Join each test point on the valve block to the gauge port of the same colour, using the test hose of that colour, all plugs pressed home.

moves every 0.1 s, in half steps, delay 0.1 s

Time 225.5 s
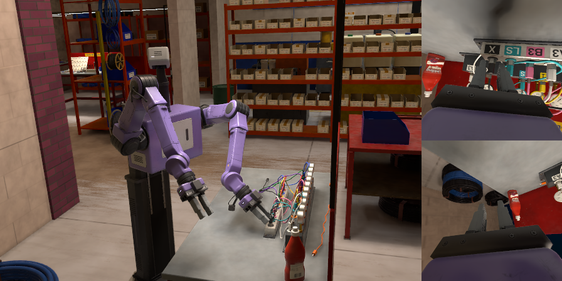C517 R488677585546573449574500567027e432571655 L548707632564565460554499584027e524612713

L443450544506502506500
L436432560514508507500e501420540
L439420576525514508500e512410561
L454414589533520512500
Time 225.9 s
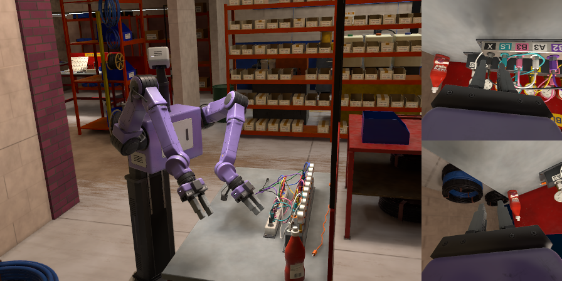C517 R488677585546573449574500567027e432571655 L539699639561569461556497583027e523603716

L471416602537524514500
L495432615539526515500
L516450625541526515500e560454622
L539474632543526515500e568478626
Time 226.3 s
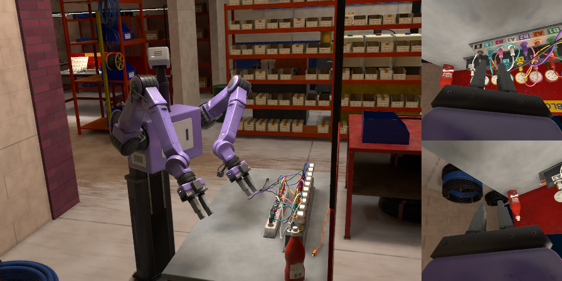C517 R488677585546573450574500567027e432571655 L536685658549582470569484571027e531587736

L551492633543526515500e568498624
L561506632543526515500e562510620
L563512632541526515500e554518617
L563514632541526515500e546524613
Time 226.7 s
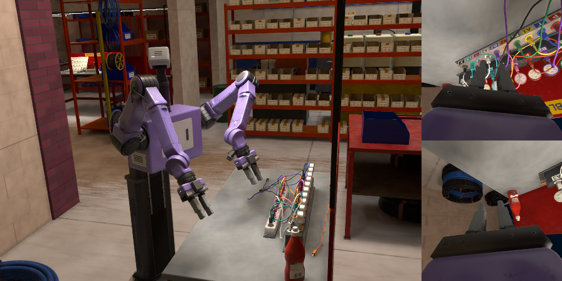C517 R488677585546573450574500567027e432571655 L544684680539591484580476555027e541588756

L559518634541526515500e537528608
L555520637543526515500e529530602
L551524641543526515500e520532597
L547526641543526515500e514532591
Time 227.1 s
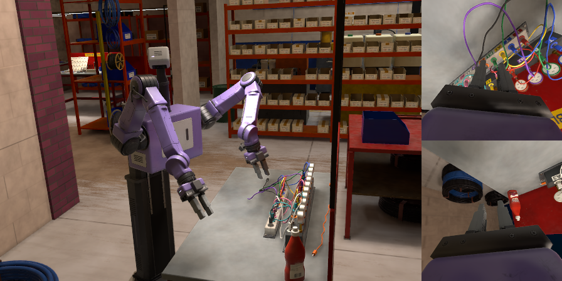C517 R488677585546573450574500567027e432571655 L554687702529596500589473536027e547592774

L541528644541526515500e508532586
L535530644543526515500e503532580
L530532644543526515500e501532576
L528534645543526515500e497534570
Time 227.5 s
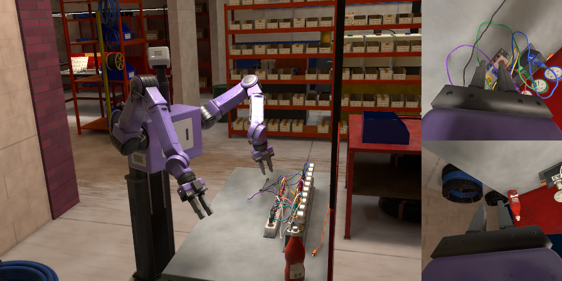C517 R488677585546573450574500567027e432571655 L559691722523596516595474518027e547597785

L528534645541526515500e494534569
L528536645543526515500e492534565
L525536643543526515500e492534557
L521540635543526515500e493528543
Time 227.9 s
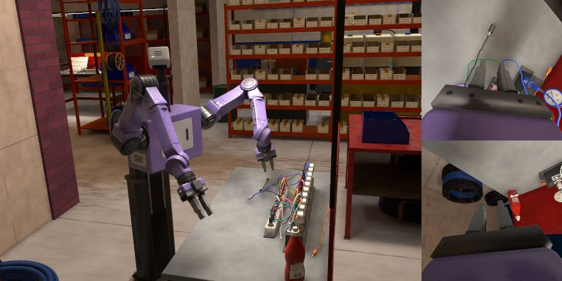C517 R488677585546573449574500567027e432571655 L564697748518591537598482496027e546604800

L516544621543526515500e499524522
L508548596541526513500e511518491
L501552570539524511500e522512468
L497546544533520510500e527510452
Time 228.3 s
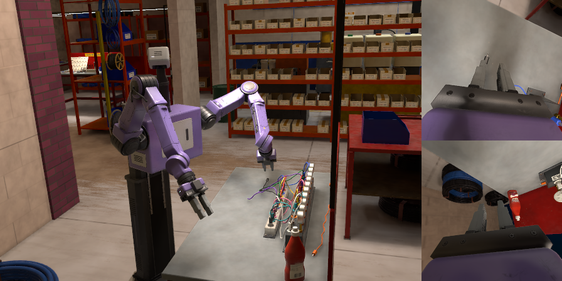C517 R488677585546573449574500567027e432571655 L566705765517583554598494479027e547608801

L494536524525516508500
L495522512
hold
L498504502
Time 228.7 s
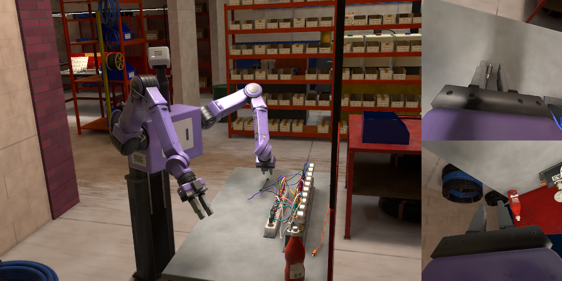C517 R488677585546573449574500567027e432571655 L565710769518577561596500472027e550609796

hold
hold
L500500500
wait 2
L500512500502502500500
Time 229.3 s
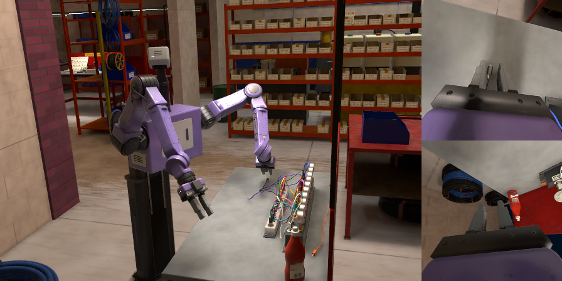C517 R488677585546573449574500567027e432571655 L565710769518577561596500472027e550609795

L498526500502504500500
L500538500502508500500
L500542500500508500500e511526489
L500534500
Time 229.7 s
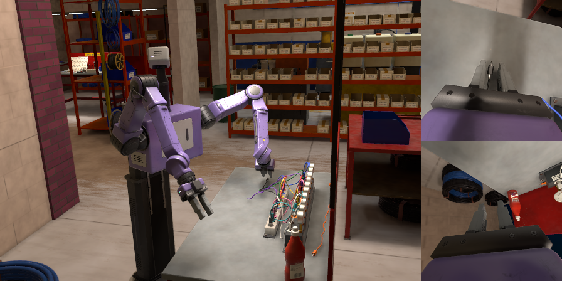C517 R488677585546573449574500567027e432571655 L565714769520576562595500469027e552611793

L500522500
hold
hold
hold
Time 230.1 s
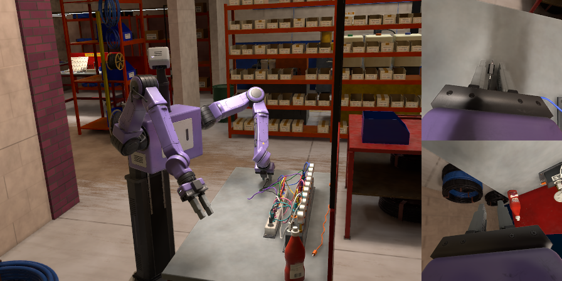C517 R488677585546573449574500567027e432571655 L565718769521576561595500468027e553614792

L500500500500500500497
L500500500500500500496
hold
L500500500500500500497
hold
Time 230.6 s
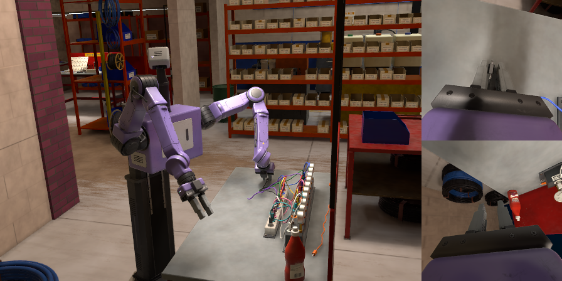C517 R488677585546573449574500567027e432571655 L565718769521576561595500468023e553614792

L500500500500500500497
hold
L500500500500500500497
hold
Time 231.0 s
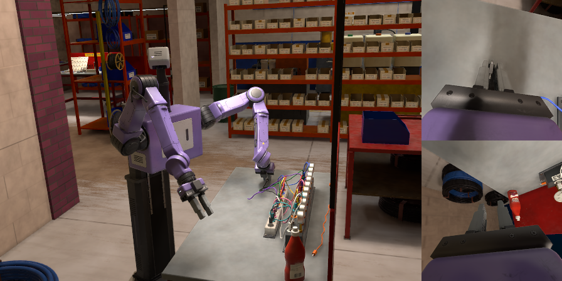C517 R488677585546573449574500567027e432571655 L565718769521576561595500468015e553614792

L498500500500500500497
hold
hold
L500500500500500500496
L500506500500500500509
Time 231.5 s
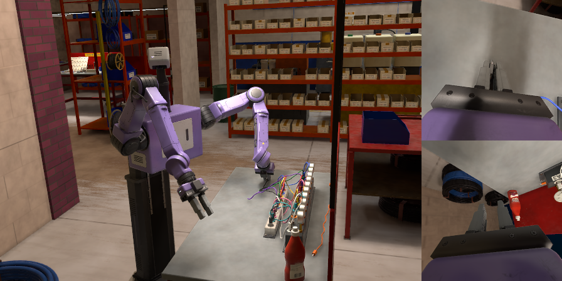C517 R488677585546573449574500567027e432571655 L565718769521576561595500468014e553614792

L500512500
hold
hold
hold
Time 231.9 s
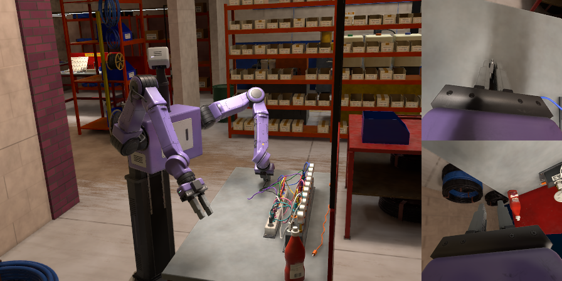C517 R488677585546573449574500567027e432571655 L565719769521576561595500468015e553614790

hold
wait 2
L502504502500500500490
hold
hold
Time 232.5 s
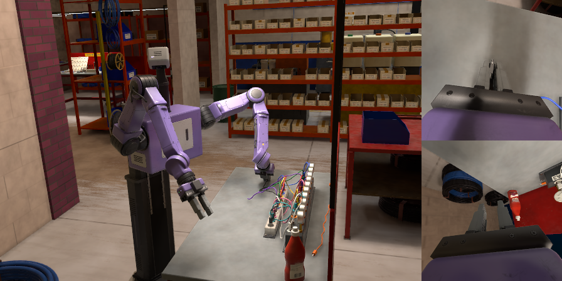C517 R488677585546573449574500567027e432571655 L565719769521576561595500468013e553614790

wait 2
L504488496498500500500
L507472488496498498500
L510446471488494497500e484476529
L511426457480488495500e477470540
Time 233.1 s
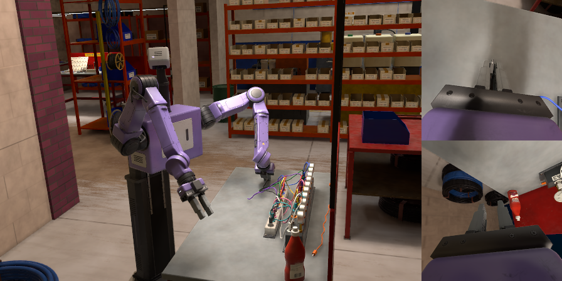C517 R488677585546573449574500567027e431571655 L566717768521577560595499468013e552612792

L512412433472484494500e475468540
L512408413467480492500e479466521
L511414393463478490500
L508420381463478490500
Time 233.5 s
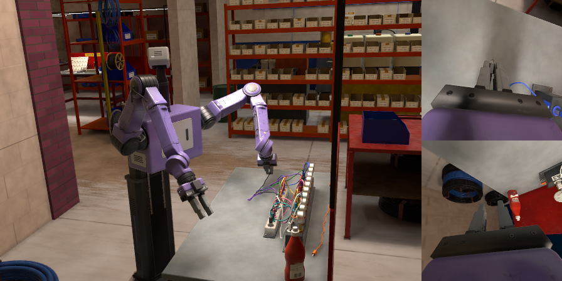C517 R488677585546573449574500567027e432571655 L567702756519585549597491477013e548606797

L506428371461478491500
L503432367461478491500e497466460
L503436366459478491500e499472458
L503438366459478491500e499474456
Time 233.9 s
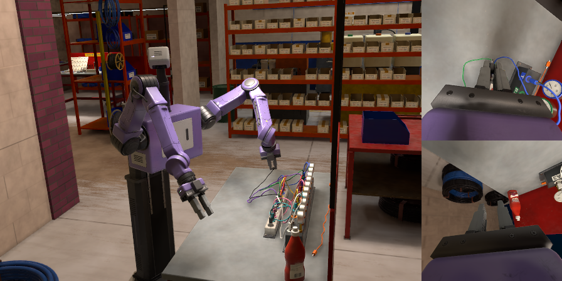C517 R488677585546573449574500567027e432571655 L569692738519592535598483491013e548601792

L505438363459478491500e499472452
L505438363459478491500e497472448
L503438362461478491500e496474444
L503438362461480489500e494476442
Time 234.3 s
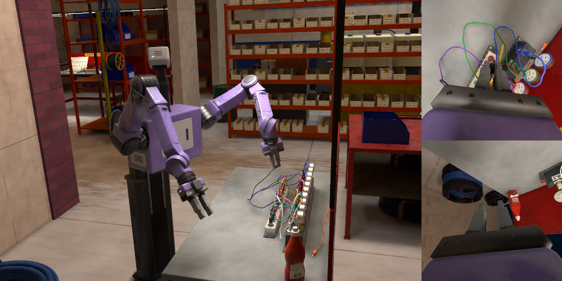C517 R488677585546573449574500567027e432571655 L569680713522597514597477510013e547595782

L503444360459480489500
L503450358459480489500
L501458356459478491500
L500464354459478491500e489490421
